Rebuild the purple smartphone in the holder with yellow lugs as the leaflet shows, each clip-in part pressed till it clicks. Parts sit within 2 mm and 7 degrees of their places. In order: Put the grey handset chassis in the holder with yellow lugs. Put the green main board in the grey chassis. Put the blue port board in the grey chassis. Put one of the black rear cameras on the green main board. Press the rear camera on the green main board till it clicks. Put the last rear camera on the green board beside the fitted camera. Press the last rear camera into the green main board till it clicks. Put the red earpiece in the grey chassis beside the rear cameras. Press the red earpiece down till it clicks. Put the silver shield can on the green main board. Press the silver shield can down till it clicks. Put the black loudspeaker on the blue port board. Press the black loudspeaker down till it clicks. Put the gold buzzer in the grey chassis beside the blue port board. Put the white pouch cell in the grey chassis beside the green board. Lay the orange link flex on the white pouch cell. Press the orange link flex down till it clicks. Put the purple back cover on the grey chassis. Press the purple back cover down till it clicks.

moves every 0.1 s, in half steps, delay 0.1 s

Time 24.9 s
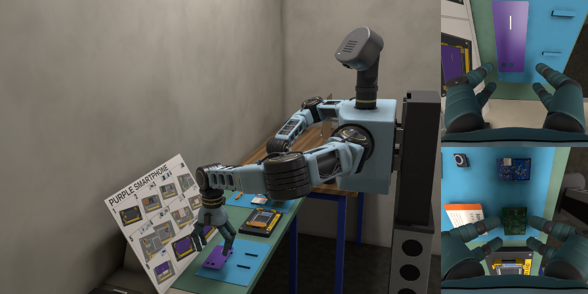C516 R545669628500600500591500459035t519474610i519525610m481525610r481474610e592592684 L484656525500600500593500464064t519540631i519460631m481460631r481540631e529581466

hold
hold
R504510501
R504522501500498500500
R504528501
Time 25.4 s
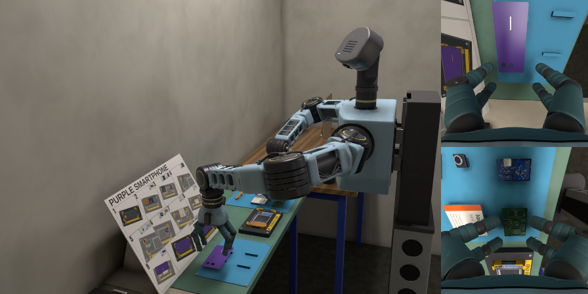C516 R545670628500600500591500459035t519474610i519525610m481525610r481474610e592592684 L485656525500600500593500464064t519540631i519460631m481460631r481540631e529581466

R504524501
R502514500
R502506500500500502500
hold
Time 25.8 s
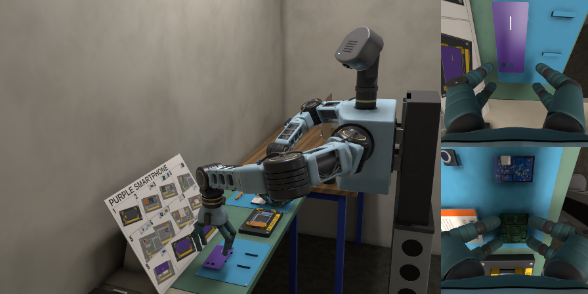C516 R545674628501600500592500460035t519474610i519525610m481525610r481474610e591594683 L485656525500600500593500464064t519540631i519460631m481460631r481540631e529581466

Rt500504499i500496499m500496499r500504499
hold
hold
Rt500505500i500495500m500495500r500506500
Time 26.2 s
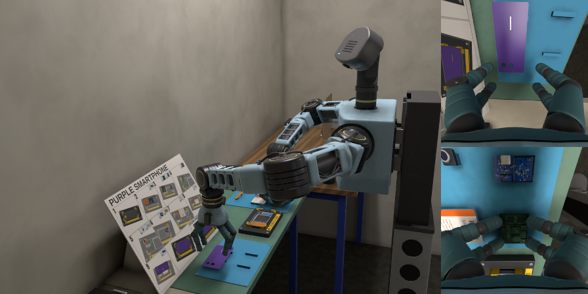C516 R545674628500600500592500460029t519477609i519523609m481523609r481477609e592594683 L485656525500600500593500464064t519540631i519460631m481460631r481540631e529581466

Rt500505500i500495500m500500499r500505500
Rt500501500i500499500m500499500r500501500
Rt500502498i500497498m500497498r500503498
Rt500504497i500494496m500494497r500505496
Rt500505496i500492495m500493496r500507495
hold
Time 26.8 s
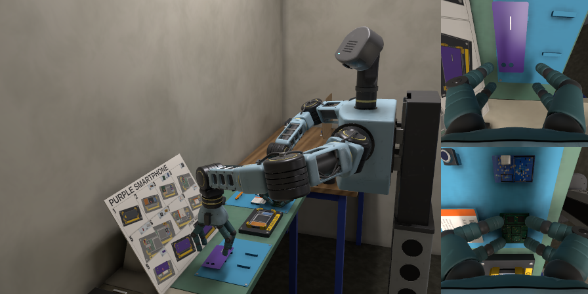C516 R545673628500600500592500460027t519479610i519522609m481522609r481479610e592594683 L485656525500600500593500464064t519540631i519460631m481460631r481540631e529581466

hold
R499488496500504500500m500493497
R495474488498512500500
R484466467499534498500
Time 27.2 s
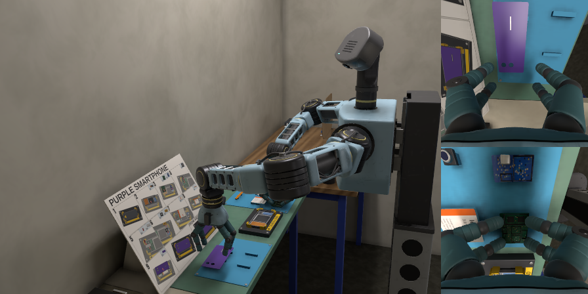C516 R545673627500600500591500459027t519479609i519522609m481522609r481479609e592594683 L485656525500600500593500464064t519540631i519460631m481460631r481540631e529581466

R473468446497556495500e450496471
R462474424495576495500e435504456
R454482412493586494500e432510450
R452486405493592494500
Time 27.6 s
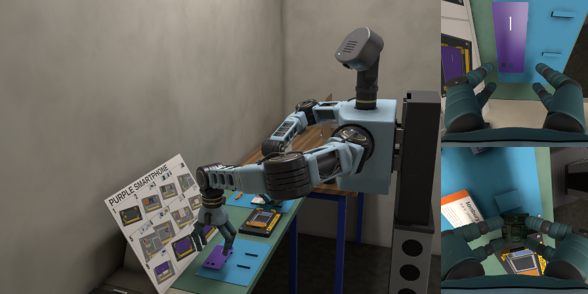C516 R540667618502600498572497430027t519479609i519522609m481522609r481479609e584593679 L485656525500600500593500464064t519540631i519460631m481460631r481540631e529581466

R452488405491596496500
R454488406490596498500
R453490408490596499500
R456492412490590499500
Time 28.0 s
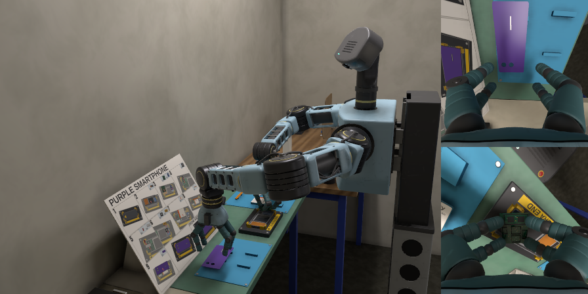C516 R531665601502600492522491403027t519479609i519522609m481522609r481479609e573597669 L484656525500600500593500464064t519540631i519460631m481460631r481540631e529581466

R459496419491584502500
R467500434493568502500
R477504447495550505500e485532461
R485508461495536503500e514594462
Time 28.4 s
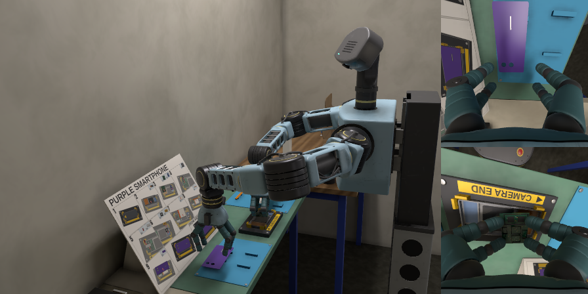C516 R524665587498599487475487404027t519479609i519522609m481522609r481479609e566600659 L484656525500600500593500464064t519540631i519460631m481460631r481540631e529581466

R489512477497526503500e525608465
R496516491498518501500e526588472
R498512500e516544486
R500506500
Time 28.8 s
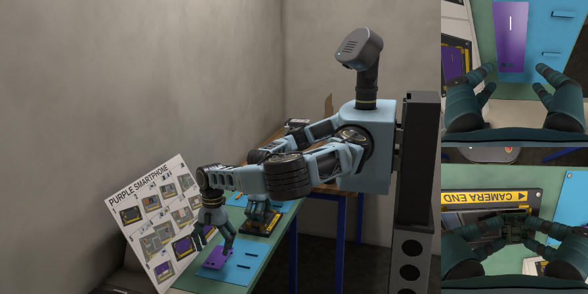C516 R521667582495599486461485409027t519479609i519522609m481522609r481479609e569614652 L485656525500600500593500464064t519540631i519460631m481460631r481540631e529581466

hold
hold
hold
R503504503498500501500
R503510503
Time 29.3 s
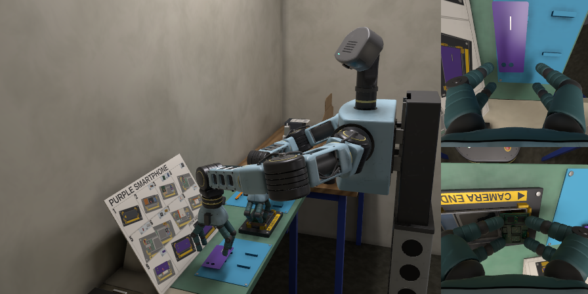C516 R521668582494599486461485409027t519479609i519522609m481522609r481479609e570617652 L484656525500600500593500464064t519540631i519460631m481460631r481540631e529581466

R503512503498500501500
R501512502498500501500
hold
hold
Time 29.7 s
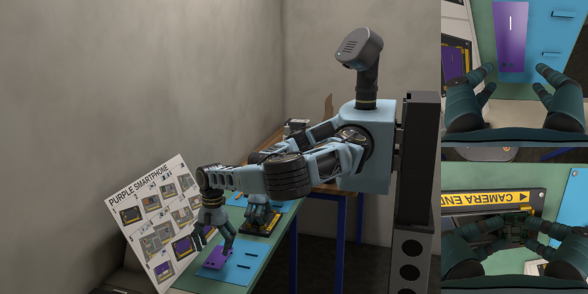C516 R521670583494599484461483410027t519479609i519522609m481522609r481479609e571618652 L485656525500600500593500464064t519540631i519460631m481460631r481540631e529581466

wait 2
Rt500502499i500496498m500496498r500504498
Rt500501500i500501500m500499500r500500499
Rt500498500i500502500m500502500r500498500
Rt500497500i500503500m500503500r500497500
hold
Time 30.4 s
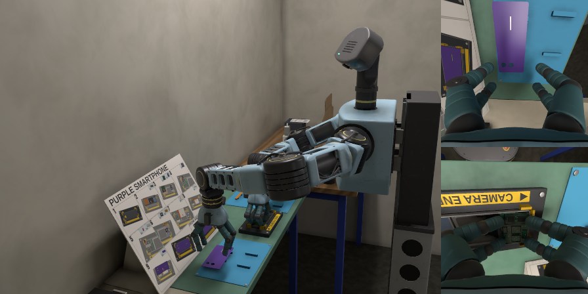C516 R521670583493599484461483410027t519479609i519522609m481522609r481479609e571618653 L485656525500600500593500464064t519540631i519460631m481460631r481540631e529581466

hold
hold
hold
R505484503
R509470513500500498500t500505500i500495500m500495500r500505500
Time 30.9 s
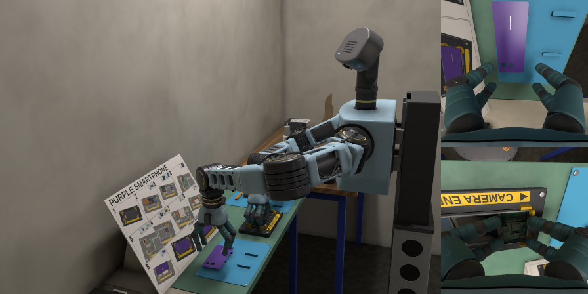C516 R521670583493599484461483410033t519476609i519525609m481525609r481476609e571618653 L485656525500600500593500464064t519540631i519460631m481460631r481540631e529581466

R525466541500500494500
R543472573501500488500i500495500m500495500
R559482602502500484500t500502499i500497498m500497499r500503499
R569492619503498480500t500501500i500499500m500499500r500501500
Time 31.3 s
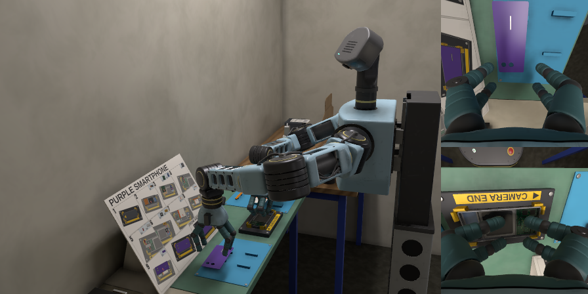C516 R526665591497599484460485410023t519480609i519520609m481520609r481480609e573616658 L484656525500600501593500464064t519540631i519460631m481460631r481540631e529581466

R573500626504498478500i500499500m500499500
R574504628504498478500
R575504627504498478500
R575504627502498478500
